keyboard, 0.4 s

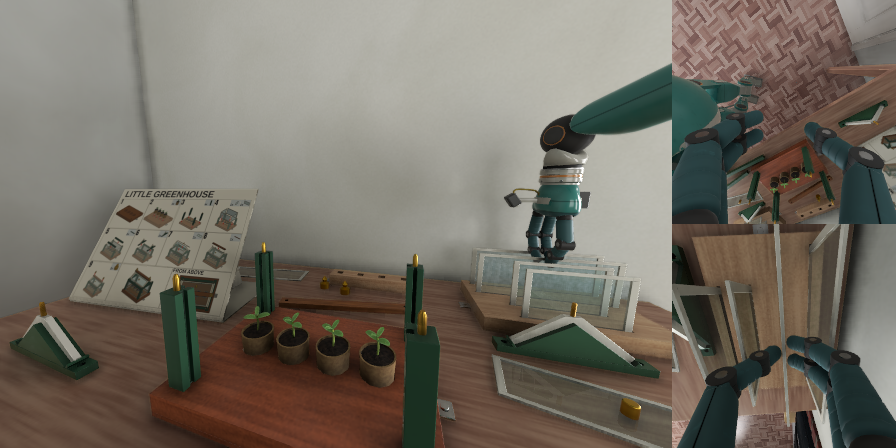R 430 131 441, 2 100 4, 30 -4 95, 6, tips 0 -12 145, 12 11 146, -12 11 146. L -314 -65 5, 0 100 -1, -60 0 80, 45, tips 0 32 146, 12 -31 147, -12 -31 147. Base. Head -22 8. Camera 247, 0 14 99, 100 0 0

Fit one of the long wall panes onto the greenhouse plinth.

R> f3 x6 thumb 0 13 -6 index 0 -9 -4 middle 0 -9 -4
